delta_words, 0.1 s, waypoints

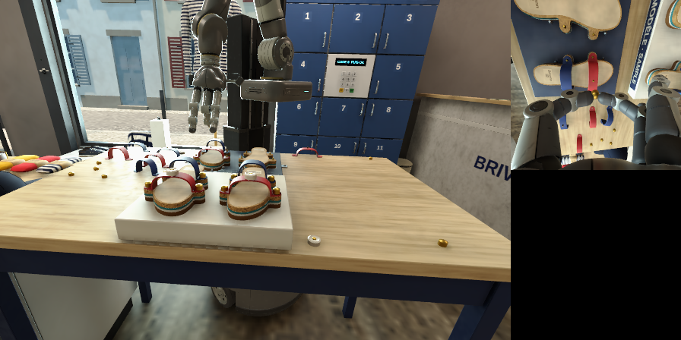R -138 140 753, 0 99 -14, -6 -14 -99, 6, tips 0 -16 158, 30 103 173, 0 13 161, -30 95 176. Base. Camera 284, 1 36 93, 100 -3 0

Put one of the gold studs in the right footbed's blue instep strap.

R left 29 down 11 away 33 tipaway 0 close 6t500507496i500505497m500490494r500500500 B501500501
